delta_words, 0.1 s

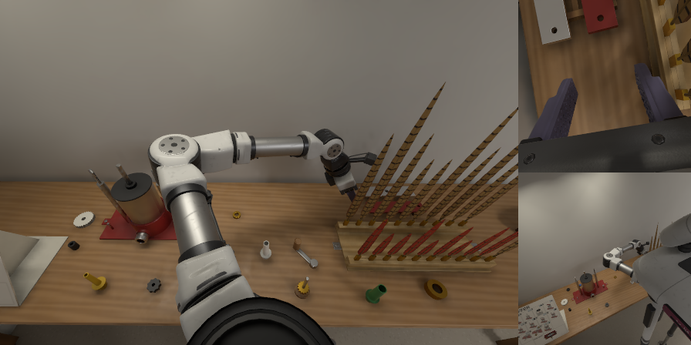R 294 518 436, 54 84 0, 1 0 -100, 58. Base. Camera 618, 0 70 71, 100 0 0

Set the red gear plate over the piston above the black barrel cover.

R right 55 down 11 away 2 ccw 1
